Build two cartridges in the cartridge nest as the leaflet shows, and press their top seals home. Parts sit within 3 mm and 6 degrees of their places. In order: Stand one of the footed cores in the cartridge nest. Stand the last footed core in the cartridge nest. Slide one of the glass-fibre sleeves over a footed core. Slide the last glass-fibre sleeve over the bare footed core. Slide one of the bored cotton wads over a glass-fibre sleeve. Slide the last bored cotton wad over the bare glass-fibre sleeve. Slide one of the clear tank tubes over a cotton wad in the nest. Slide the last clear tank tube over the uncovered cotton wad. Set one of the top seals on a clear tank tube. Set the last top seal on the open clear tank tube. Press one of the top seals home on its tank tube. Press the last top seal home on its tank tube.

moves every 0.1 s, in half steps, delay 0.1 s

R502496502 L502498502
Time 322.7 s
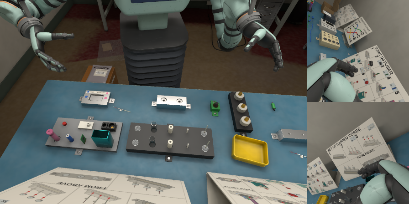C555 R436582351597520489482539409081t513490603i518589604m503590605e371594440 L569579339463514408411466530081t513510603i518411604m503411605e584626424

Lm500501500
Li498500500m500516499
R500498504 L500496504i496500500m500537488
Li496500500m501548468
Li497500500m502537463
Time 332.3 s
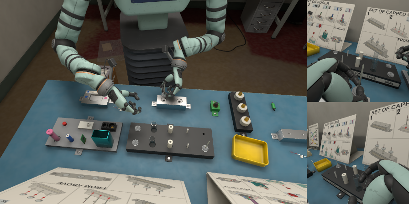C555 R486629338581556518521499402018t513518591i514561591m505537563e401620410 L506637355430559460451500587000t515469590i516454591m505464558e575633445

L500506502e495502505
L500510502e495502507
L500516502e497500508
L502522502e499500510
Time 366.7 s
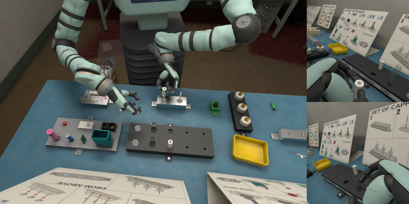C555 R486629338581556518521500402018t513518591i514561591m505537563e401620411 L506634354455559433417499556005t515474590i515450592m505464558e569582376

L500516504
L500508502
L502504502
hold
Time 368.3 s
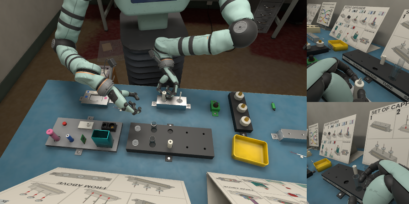C555 R486629338581556518521499402018t513518591i514561591m505537563e401620411 L507639355455559433417499556005t515474590i515450592m505464558e569586377

Lt501499500
Li500501499
Lt499500500i500499500
Lt499501500
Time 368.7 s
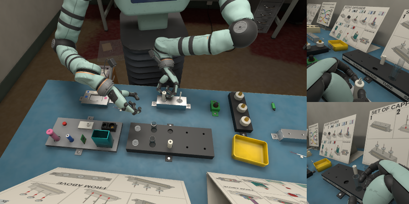C555 R486629338581556518521499402018t513518591i514561591m505537563e401620411 L507639355455559433417499556005t515474590i515450592m505464558e569586377

Lt499502500i500498500
Lt500503500i500498500
Lt500504500i500496500
Lt500506501i499492500m500500502
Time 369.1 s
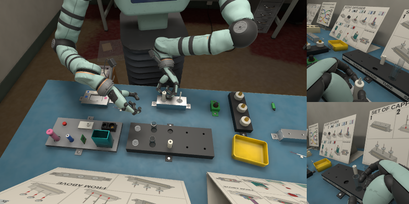C555 R486629338581556518521499402018t513518591i514561591m505537563e401620411 L507639355455559433417499556008t514476590i515448592m505464558e569586377

Lt500503500m500500503
Lm500500503
hold
Lm500500501
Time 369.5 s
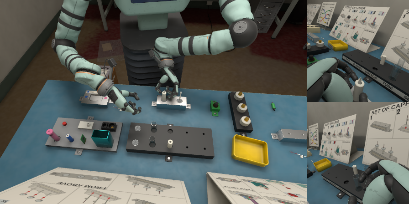C555 R486629338581556518521499402018t513518591i514561591m505537563e401620411 L507639355455559433417499556016t514481590i514441592m505464561e569586377

Lm500500501
L505490505
L507478509
L513464507500504500500
L520450500500510500500
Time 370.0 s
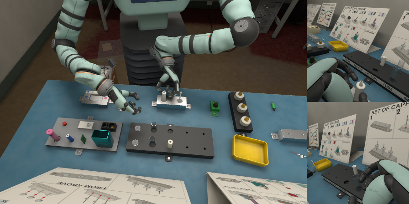C555 R486629338581556518521499402018t513518591i514561591m505537563e401620411 L507637355455559433417499556016t514480590i514440592m505464562e570584377

L527452475498516500500e567470508
L533470440498524502500e594482527
L532488418498530502500
L529502410498534502500
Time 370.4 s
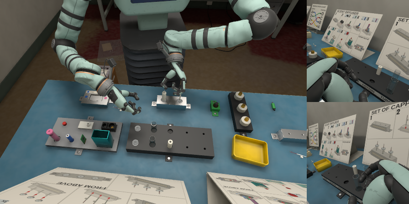C555 R486629338581556518521499402018t513518591i514561591m505537563e401620411 L512629349447559439425499566016t514480590i514440592m505464562e584578379

L526512410496536502500
L520518411497536504500e537494522
L513524410498534504500
L507530407498534502500
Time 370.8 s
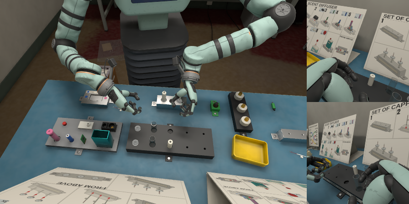C555 R486629338581556517521499402018t513518591i514561591m505537563e401620411 L516631329432557454444500583016t514480590i514440592m505464562e597577385

L496536416498530500500
L483540429498524502500
L474534451498516502500e449526480
L473524475e455512481
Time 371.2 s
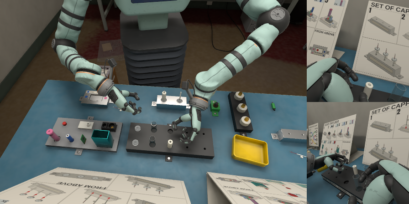C555 R486629338581556518521500402018t513518591i514561591m505537563e401620411 L515639310422555471464500593016t514480590i514440592m505464562e592581384

L477514491
L486508498
L494504501
hold
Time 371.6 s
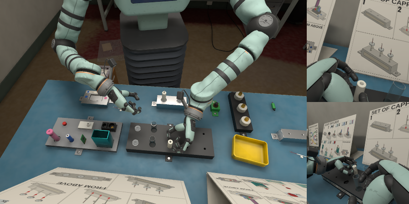C555 R486629338581556518521499402018t513518591i514561591m505537563e401620411 L510644307421555472467500594016t514480590i514440592m505464562e586584382

hold
L500496502i500501499
L498496502t500494500i500506499
L498496502t500490500i500505500
Li500505500
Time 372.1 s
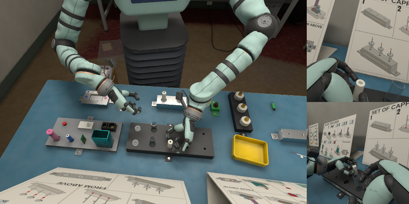C555 R486629338581556518521500402018t513518591i514561591m505537563e401620411 L509644307421555472467500594015t514480590i514442591m505464562e585584381

L500496502t500499500i500505500
Li501505500
Lt500504500i500501500
Li500500499m500500499
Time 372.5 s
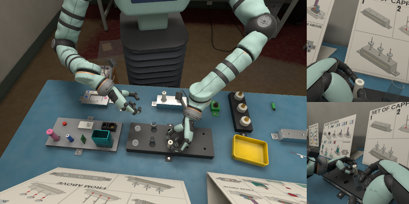C555 R486629338581556518521499402018t513518591i514561591m505537563e401620411 L509644307421555472467500594006t514474591i515448592m505464562e585584381

Lt500499499i500502499m500500498
hold
L500494502t500498500i500501501m500500501
L500486502t501500500
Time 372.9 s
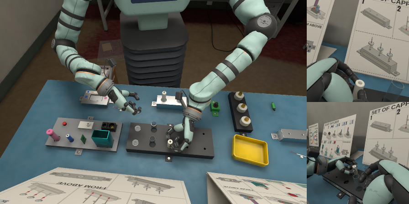C555 R486629338581556518521499402018t513518591i514561591m505537563e401620411 L509644307421555472467500594006t514475590i515449591m505464561e585584381

L503474506t500499500i500501500m500499500
L507460525i500502499m500500498
L512452547500498500500t500498500
L516450569500496500500m500500498
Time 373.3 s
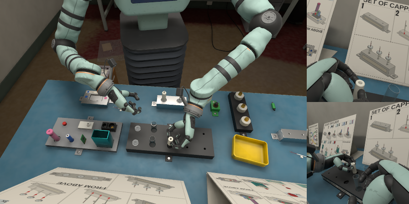C555 R486629338581556518521500402018t513518591i514561591m505537563e401620411 L510639309421555472467500594006t514475590i515449592m505463561e588579381

L520452584500496500500i500502499
L523458592500496500500
L523460594500496500500t500498499m500500499
L524464596500496502500
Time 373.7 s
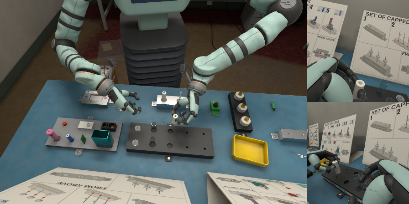C555 R486629338581556518522499402018t513518591i514561591m505537563e401620411 L514629325423555469463500593005t514474591i515450591m505463559e599571385

L524468596500496502500
L521474590500496500500
L520482582
L513494559
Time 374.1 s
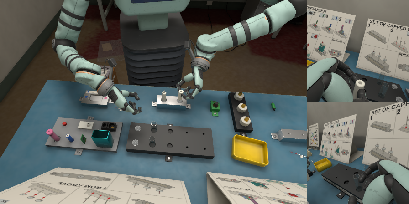C555 R486629338581556518522499402018t513518591i514561591m505537563e401620411 L520622345424555466460500591005t514474590i515450591m506463558e609567392

L506504534500500502500
L502510516
L501510506
L500506502
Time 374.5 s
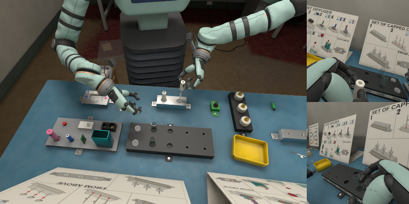C555 R486629338581556518521499402018t513518591i514561591m505537563e401620411 L522623354424555466459500591005t514474590i515450591m506463558e612569395

hold
hold
L498498502
L498502500
L500506500
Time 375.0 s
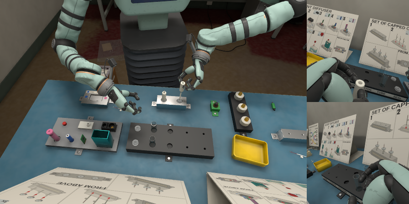C555 R486629338581556518521499402018t513518591i514561591m505537563e401620411 L522624354423555466459500591005t514474590i515450591m506463558e612570396

L500510502
L500520502
L500528502
L500534502
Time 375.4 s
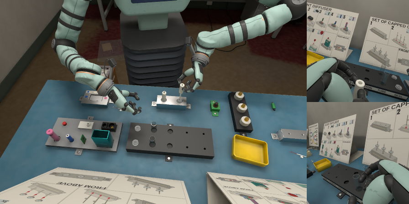C555 R486629338581556518521500402018t513518591i514561591m505537563e401620411 L522628354423555466459500591005t514474590i515450591m506463558e611573396

L500538502e490522497
L500534502e490518497
L500526504e494518501
L500516504e496514502
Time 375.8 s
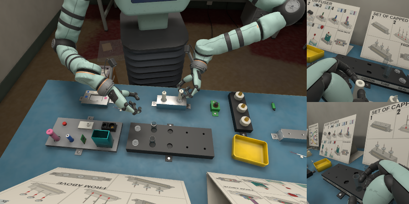C555 R486629338581556518521499402018t513518591i514561591m505537563e401620411 L522636354423554466459500591005t514474590i515450591m506463558e609578396

L500510502e498508500
Le498504500
hold
hold
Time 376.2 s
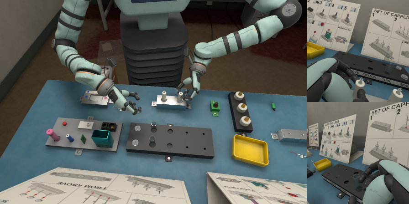C555 R486629338581556518521500402018t513518591i514561591m505537563e401620411 L522639354423555466459500591005t514474590i515450591m506463558e609580396

hold
R500492502500504500500 Lt500499500i500501500
R500490500500510500500 Lt500501500i500499500
R503494496500516500500
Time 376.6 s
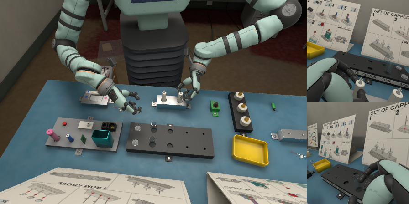C555 R486628338581556516519500402018t513518591i514561591m505537563e401620411 L522639354423555466459500591005t514474590i515449592m506463558e609580396

R509500489500524502500 L502494502t500502500i500498500
R512504486500530502500 L504486503t500503500i500498500
R513508488500534502500 L511474505t500504500i500496500
R511510491500534502500 L519460504500510498500t500505500i499493500m500500502
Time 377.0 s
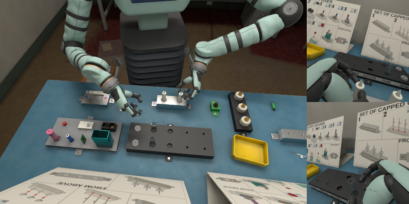C555 R488629334582557500500500400018t513518591i514561591m505537563e408625414 L523637354423555466459500591009t514477590i515447592m506463558e610579396

R511508491500534502500 L524450501500524498500m500500503
R511508491500534502500 L527454491500532500500t500502500m500500503
R511510493500534502500e570520532 L530462480500534502500m500500502
R511510493500534502500e559514523 L529472472500536500500
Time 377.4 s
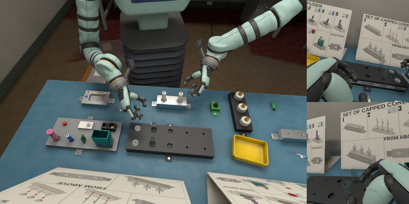C555 R490632331579558479474501403018t513518591i514561591m505537563e423632422 L528628353419555481477500597016t514481590i514441592m505464561e616567400

R511508491500534502500e554510518 L526480467500536500500m500500501
R511510491500534502500e552506514 L522486465500536500500
R511510491498534502500e552502510 L522494465500536498500
R511510491498534502500e551500506 L524500463500536498500
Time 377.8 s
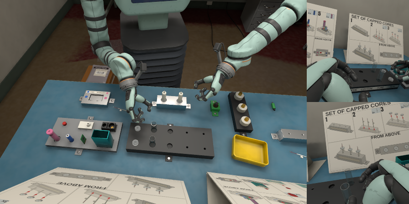C555 R492635328571559460450501413018t513518591i514561591m505537563e435634426 L533624346417555503504500600016t514481590i514441592m505464562e621563406

R513512490500534502500e548498498 L526506461502536498500
R515512488500530502500e539496491 L523508459500532498500
R512512486500524502500e528496483 L518508462498530500500
R512512486500514500500e509496473 L511508471500524500500
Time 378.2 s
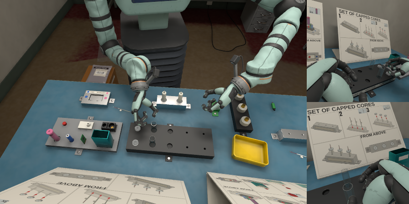C555 R495638325558560445431500427018t513518591i514561591m505537563e445634426 L540626337421556525529499596016t514481590i514441592m505464562e619581409

R512514486e492496469 L506508479500516500500
R511510489e488494471 L501506490498508500500e480522488
R505504495e491496479 L500504498498504498500e486522498
R502500500 L500500500
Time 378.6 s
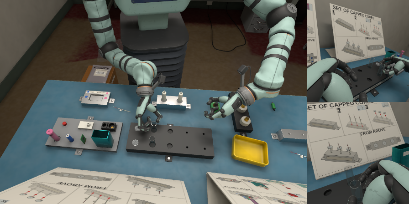C555 R498641322556559442428500430018t513518591i514561591m505537563e445633420 L541629333424556533539500592016t514481590i514441592m505464562e613587405

hold
L498498502500500500500
hold
hold
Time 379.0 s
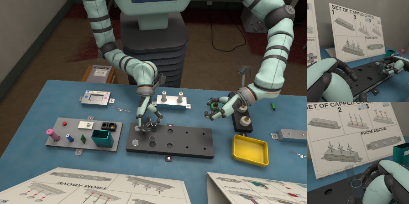C555 R498641321556559442428500430018t513518591i514561591m505537563e445633419 L542629333424556533540500592016t514481590i514441592m505464562e612588405

hold
R496496502 L496496500
L494496501
hold
hold
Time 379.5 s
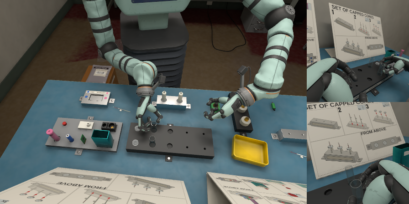C555 R498641322556559442428500430018t513518591i514561591m505537563e444633419 L541629333424556533540500592016t514481590i514441592m505464562e612588404

hold
Re482498482
Re455492457
Re440482439
Re439474431
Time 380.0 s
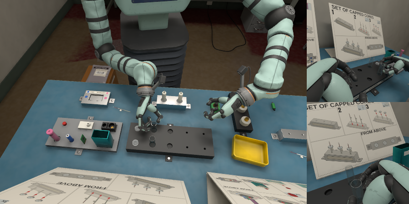C555 R498641322556559442428500430018t513518591i514561591m505537563e440632415 L541629333424556533540500592016t514481590i514441592m505464562e612588404

Rt500501500i500499500e445468430
Rt501505500i501494501e461472446
R498498500i501490501
Ri501495500e492492487
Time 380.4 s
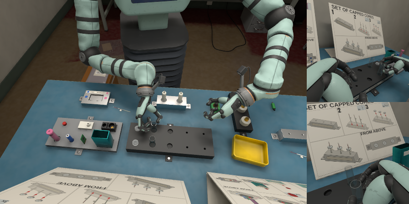C555 R498641321556559442428500430017t514519591i514560591m505537563e428626402 L541629332424556533540500592016t514481590i514441592m505464562e612588404

Ri500495500
R498496502t500501500 L498496502
Rt500502500
Rt500499499i500499499
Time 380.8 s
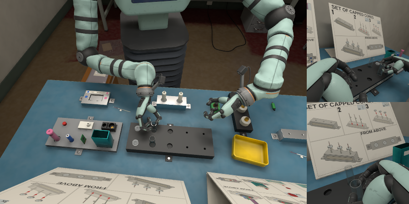C555 R498641321556559442428500430009t514523591i515553592m505537563e427626401 L541629333424556533540500592016t514481590i514441592m505464562e612588404

Rt500500499i501498498m500500498
R498488502m500500497
R498474502t500502499i500497499
R510460515m500500497
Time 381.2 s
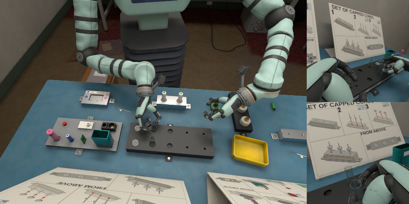C555 R498641321556560442428500430009t514522590i515552591m505537561e427626401 L541629332424556533540500592016t514481590i514441592m505464562e612588404

R524448533500502500500t500502500e533508508
R538444552500506500500m500500498e552514516
R552444568500506500500e570518528
R559450575498506500500e579516537
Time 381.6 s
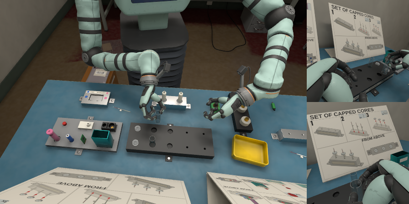C555 R503631328555560442427500432008t514524590i515552591m505537558e434628403 L541629332424556533540500592016t514481590i514441592m505464562e612588404

R562454577498506500500e581508541
R560460577500506500500e574500527
R557468574500506500500e559492509
R543482557500504500500e540490497
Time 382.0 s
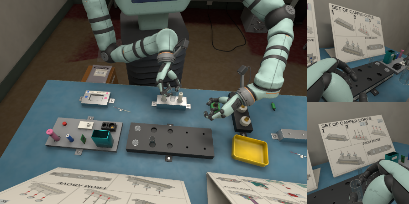C555 R517621345552560439424500435008t514524591i515552591m505537558e451630411 L541629333424556533540500592016t514481590i514441592m505464562e612588404

R526498535e519492492
R512508519e503496490
R501510508e495498489
R498508502e495498491
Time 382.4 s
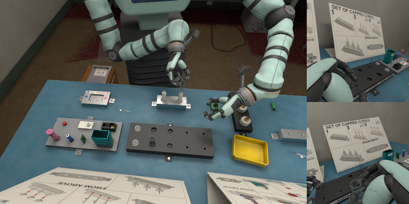C555 R524620353551560438423500437008t514524591i515552591m505537558e456628410 L541629333424556533540500592016t514481590i514441592m505464562e612588404

hold
hold
R496500500
R496502500
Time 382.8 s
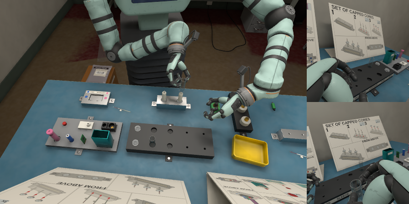C555 R524621353551560438423500437008t514524591i515552591m505537558e455628409 L541629333424556533540500592016t514481590i514441592m505464562e612588404

R498506500
R498512502
R496522502
R496530502
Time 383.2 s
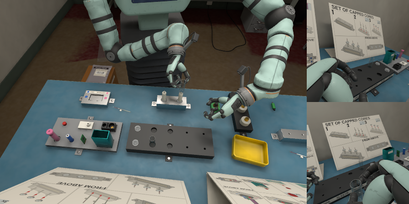C555 R524623353551560438423500436008t514524591i515552591m505537558e454628409 L541629333424556533540500592016t514481590i514441592m505464562e612588404

R498536502e491506511
R498538500e492508517
R498534500
R496528502
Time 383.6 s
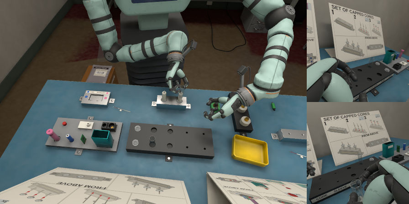C555 R524631353551560438423500437008t514524591i515552591m505537558e452630411 L541629333424556533540500592016t514481590i514441592m505464562e612588404

R496518502
R498510502e501502508
hold
hold
